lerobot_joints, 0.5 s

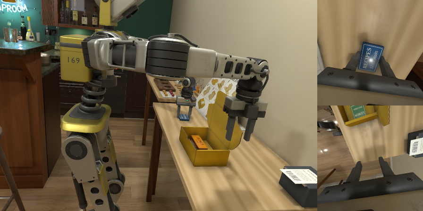R joints 100 53 -102 86 96 -86 -64, 498 -313 196, 0 0 -100, 99 11 0, 50. L joints 87 52 -119 92 86 -58 -46, 442 302 14, 0 0 -100, -100 -5 0, 54. Torso joints 462. Base. Camera 200 -931 480, 7 95 -32, 99 -4 11
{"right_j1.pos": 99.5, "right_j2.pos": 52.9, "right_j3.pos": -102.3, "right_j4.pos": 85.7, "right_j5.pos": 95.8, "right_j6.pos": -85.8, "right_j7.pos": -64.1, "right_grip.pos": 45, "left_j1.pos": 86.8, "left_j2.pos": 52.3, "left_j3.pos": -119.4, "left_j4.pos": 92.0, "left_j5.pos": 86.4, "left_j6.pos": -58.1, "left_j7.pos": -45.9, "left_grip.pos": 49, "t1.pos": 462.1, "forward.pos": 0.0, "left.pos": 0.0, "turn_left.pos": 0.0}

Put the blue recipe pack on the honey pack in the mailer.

{"right_j1.pos": 99.3, "right_j2.pos": 52.8, "right_j3.pos": -102.1, "right_j4.pos": 85.5, "right_j5.pos": 95.7, "right_j6.pos": -85.8, "right_j7.pos": -64.1, "right_grip.pos": 45, "left_j1.pos": 97.1, "left_j2.pos": 51.2, "left_j3.pos": -116.4, "left_j4.pos": 101.6, "left_j5.pos": 90.2, "left_j6.pos": -68.7, "left_j7.pos": -37.8, "left_grip.pos": 40, "t1.pos": 462.8, "forward.pos": 0.1, "left.pos": 0.1, "turn_left.pos": 0.0}
